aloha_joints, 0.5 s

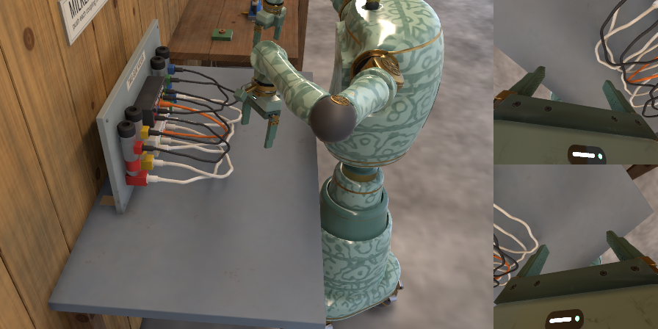R joints 109 66 -90 136 -125 118 -115, 354 -270 239, 12 -7 -99, -57 -82 -1, 110. L joints 126 66 -109 136 -118 108 -112, 356 276 237, 12 7 -99, 57 -82 1, 110. Torso joints 352. Base. Camera 311 1322 983, 5 -77 -64, -100 -8 1
[2.191, 1.159, -1.899, 2.373, -2.063, 1.879, -1.955, 1.00, 1.909, 1.161, -1.570, 2.381, -2.188, 2.062, -2.012, 1.00, 0.352, 0.000, 0.000, 0.000]

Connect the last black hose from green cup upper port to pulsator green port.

[2.194, 1.154, -1.902, 2.375, -2.067, 1.889, -1.950, 1.00, 1.911, 1.161, -1.575, 2.381, -2.191, 2.070, -2.011, 1.00, 0.352, 0.000, 0.000, 0.000]
